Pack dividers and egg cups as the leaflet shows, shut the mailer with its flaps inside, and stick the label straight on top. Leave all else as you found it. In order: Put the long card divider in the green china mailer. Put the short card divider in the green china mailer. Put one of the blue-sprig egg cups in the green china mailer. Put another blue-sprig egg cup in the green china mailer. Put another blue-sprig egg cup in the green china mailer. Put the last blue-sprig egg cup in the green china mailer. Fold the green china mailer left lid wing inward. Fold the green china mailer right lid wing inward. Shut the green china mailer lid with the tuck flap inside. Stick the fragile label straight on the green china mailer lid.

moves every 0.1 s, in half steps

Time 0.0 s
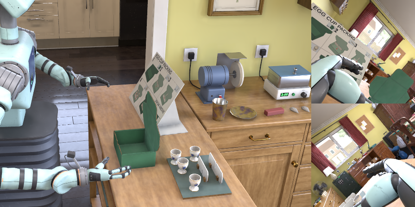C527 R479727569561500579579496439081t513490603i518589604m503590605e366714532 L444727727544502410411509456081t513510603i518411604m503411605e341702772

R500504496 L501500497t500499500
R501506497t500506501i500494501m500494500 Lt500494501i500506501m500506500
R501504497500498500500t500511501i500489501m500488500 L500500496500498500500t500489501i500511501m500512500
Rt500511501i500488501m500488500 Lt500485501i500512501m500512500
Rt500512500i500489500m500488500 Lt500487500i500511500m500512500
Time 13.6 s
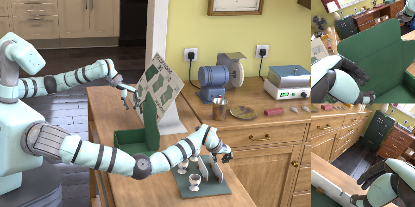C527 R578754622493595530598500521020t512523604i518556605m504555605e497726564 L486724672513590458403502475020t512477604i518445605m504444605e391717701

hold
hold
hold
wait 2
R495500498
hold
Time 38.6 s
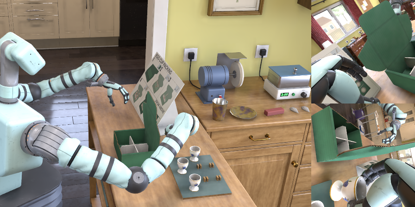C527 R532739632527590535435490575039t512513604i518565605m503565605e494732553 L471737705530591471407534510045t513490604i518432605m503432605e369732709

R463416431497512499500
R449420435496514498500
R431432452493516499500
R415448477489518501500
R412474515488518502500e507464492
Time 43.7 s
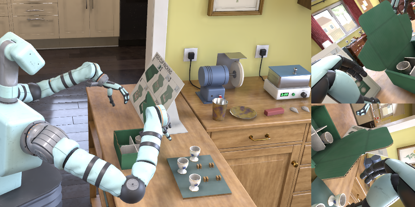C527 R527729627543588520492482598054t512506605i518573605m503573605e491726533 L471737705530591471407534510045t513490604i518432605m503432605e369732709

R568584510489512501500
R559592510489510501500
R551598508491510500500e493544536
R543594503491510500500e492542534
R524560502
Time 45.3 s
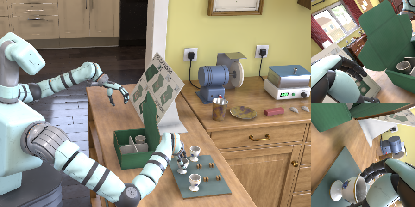C527 R542762628543590507502492600058t512504605i518574605m503574605e488741542 L471737705530591471407534510045t513490604i518432605m503432605e369732709

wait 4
R497498499
hold
hold
hold
Rt500504500i500495500m500494500
Rt500510500i500489500m500489500
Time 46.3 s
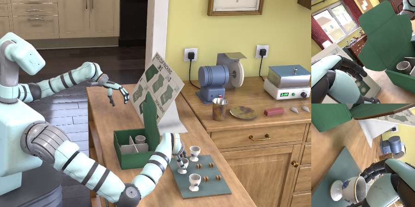C527 R542762628543590507502492600056t512505605i518574606m503573605e488741542 L471737705530591471407534510045t513490604i518432605m503432605e369732709

Rt500511500i500489500m500488500
Rt500510500i500494500m500495500
Rt501499500i500499500
Rt501503499i500497499m500499499
Rt501507499i499494499m500497499
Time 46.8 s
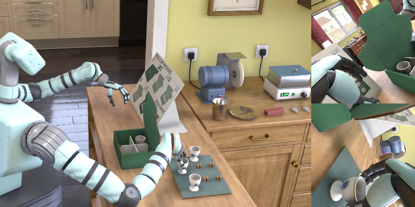C527 R542762628543590507502492600042t513511605i518566606m503564605e488741542 L471737705530591471407534510045t513490604i518432605m503432605e369732709

Rt501511499i499493499
R495488496
R491466492503500501500t500512498i500492499m501496499
R478452478504500502500i500491499
R457452457505498504500
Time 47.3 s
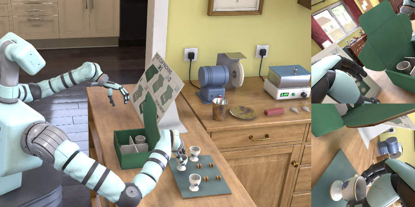C527 R540756626542590508502490600040t512512604i518565605m504564605e488738538 L471737705530591471407534510045t513490604i518432605m503432605e369732709

R439454445507498505500e485480433
R424458439507498508500e476478426
R416460444505498509500e477472430
R411458456500500509500e483462441
R411460481498504508500
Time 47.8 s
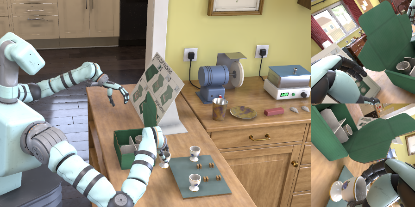C527 R520744612537592513502486599040t512512604i518564605m504563605e482731519 L471737705530591471407534510045t513490604i518432605m503432605e369732709

R418466514497508506500
R434480549496510505500
R450492579496512500500e552486583
R464500599498512497500e551510614
R472504608499510494500e542520630
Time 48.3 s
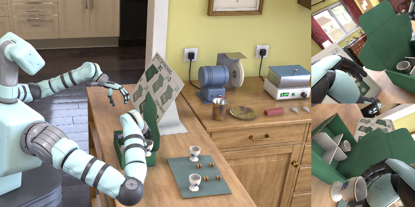C527 R504739627537593506512489599040t512512604i518564605m504563605e491726532 L471737705530591471406534510045t513490604i518432605m503432605e369732709

R480508610497510490500e527524637
R487516611496510489500
R491516586497508490500t502511499m499496500
R493510541
hold
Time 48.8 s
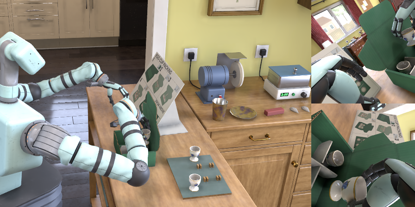C527 R502742650544590499519492598040t513512604i518564605m503563605e495730560 L471737706530591471407534510045t513490604i518432605m503432605e369732709

hold
hold
hold
hold
R500502500
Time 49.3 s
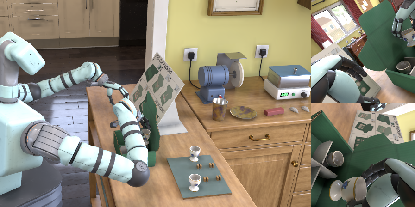C527 R502742650544590500519491598040t513511604i518564605m503563605e495731560 L471737705530591471407534510045t513490604i518432605m503432605e369732709

hold
hold
hold
R497528499
R496554498t500512499i500493499
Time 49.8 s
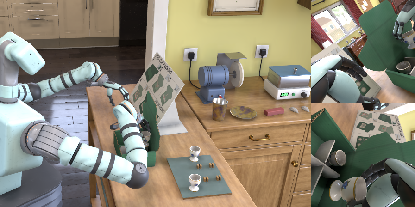C527 R502748650543590500519491598040t513511604i518564605m503563605e493734559 L471737705530591471407534510045t513490604i518432605m503432605e369732709

R498560497
R498560497
R497558499
R497552499
R497540499
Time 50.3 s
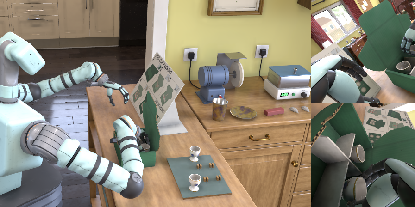C527 R502761650544590499519491598040t512511605i518564605m503563606e490740556 L471737705530591471407534510045t513490604i518432605m503432605e369732709

R499528498
R499514498
hold
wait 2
Rt500506499i500496499m500498499
R499502498500498500500t501500500i500499500m500499500
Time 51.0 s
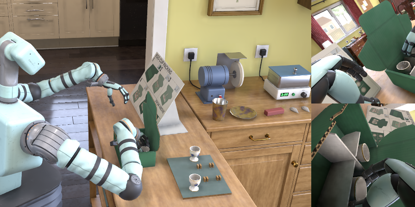C527 R502764650544590500519491598040t512511604i518564605m503563605e489742556 L471737705530591471407534510045t513490604i518432605m503432605e369732709

Rt500499500i500501500m500501500
R497494499t500499500i500502500m500502500
R496466505t500498500i500502500m500503500
R494436513500502500500t500497500i500503500m500503500
R487422530497502499500t500495500i500506500m500508500
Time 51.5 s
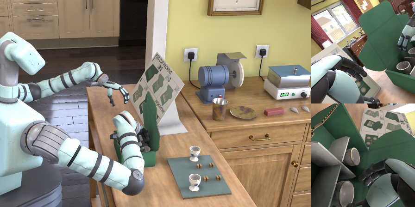C527 R501754652544590499519492598047t512508605i518568605m503567606e491739558 L471737705530591471407534510045t513490604i518432605m503432605e369732709

R479418549t501497500i500506500
R473414561495498498500m501505500
R471412567492496498500
R473406566492496498500
R479402560494494497500
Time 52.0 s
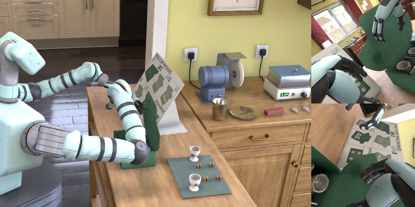C527 R495729669545589494516498599054t513506605i518573605m504573606e494724583 L471737705530591471407534510045t513490604i518432605m503432605e369732709

R488398553493494499500
R501398546492494502500
R521402534494494506500
R544412521495494507500
R570440502498492508500
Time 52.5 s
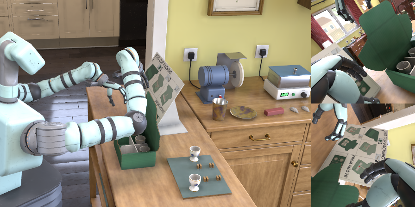C527 R501703679541591491510506599054t513506605i518573605m504573606e491703599 L471737705530591471407534510045t513490604i518432605m503432605e369732709

R591470485499492510500
R602504472500492509500
R602532465501492506500
R598552458503492505500
R592562455505494504500
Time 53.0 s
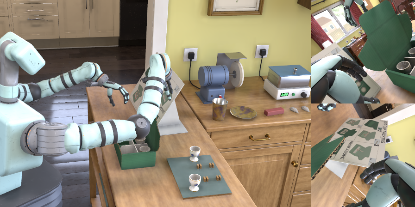C527 R528709671534594494502506600054t513506605i518573605m504573606e494703593 L471737705530591471407534510045t513490604i518432605m503432605e369732709

R583570455505496502500
R577576457507496501500
R568584457510498497500
R560590457511500496500
R552596459510502494500
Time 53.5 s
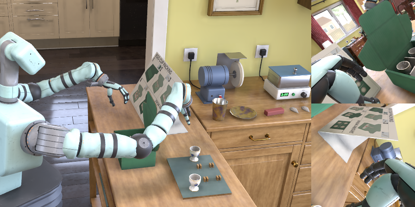C527 R548732660534594502500498600054t513506605i518573605m504573606e496716581 L471737705530591471407534510045t513490604i518432605m503432605e369732709

R545600458509504492500
R536604459509504488500
R527598459508504486500
R513562474
hold
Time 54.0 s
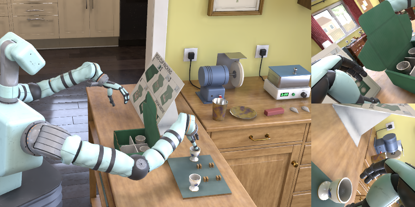C527 R556754651542590507502491600054t513506605i518573605m504573606e494731570 L471737705530591471407534510045t513490604i518432605m503432605e369732709

R497502499
hold
R497502499t500498500i500502500m500502500
R496520500
R497538502
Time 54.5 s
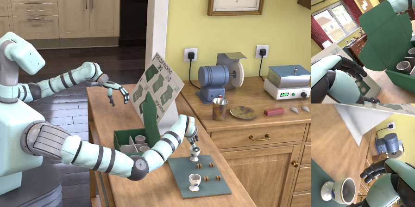C527 R556757652542591507502492600057t513504605i518574605m504574606e493732570 L471737705530591471407534510045t513490604i518432605m503432605e369732709

R498540501
R497532499
R496516500501498497500
hold
R496500498500500500500
hold
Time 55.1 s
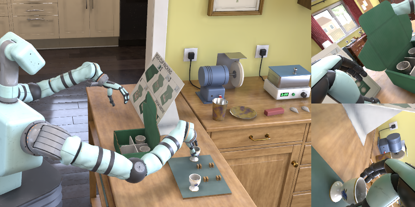C527 R556762652543590507501492600058t513504605i518575605m504574606e492735571 L471737705530591471407534510045t513490604i518432605m503432605e369732709

Rt500503500i500497500m500497500
Rt500508500i500492500m500492500
Rt500512500i500488500m500488500
Rt500511500i500489500m500489500
Rt500503500i500498500m500499500
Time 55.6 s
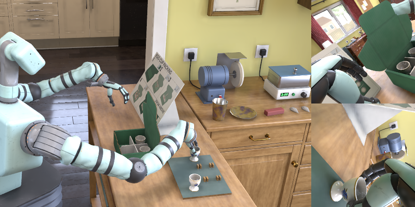C527 R556762652542590507501492600040t513512605i518565606m504564606e492735571 L471737705530591471407534510045t513490604i518432605m503432605e369732709

Rt500506499i499497499m500500499
R497496499t501511499i499495499m500499499e499502510
R495472496m500497499
R490442490501498502500t501511498i500492499m500495499
R477420479500496504500i500491499
